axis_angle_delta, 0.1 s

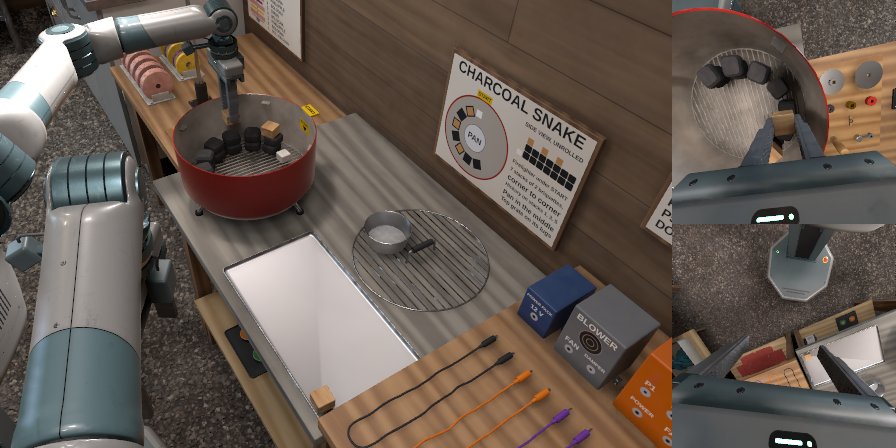R 380 -80 442, 0 0 -100, 0 100 0, 128. L 333 811 205, 0 -1 -100, -49 87 -1, 37. Base. Camera 578 -454 1034, 3 72 -70, 100 -1 3

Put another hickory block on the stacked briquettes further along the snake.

right position: 0.0 0.0 0.0; rotation: -0.59 0.81 0.02 0.1
left position: -0.6 0.8 -3.5; rotation: 0.92 -0.32 -0.20 0.4; gripper: 2.8
base: 0.0 0.0 0.0
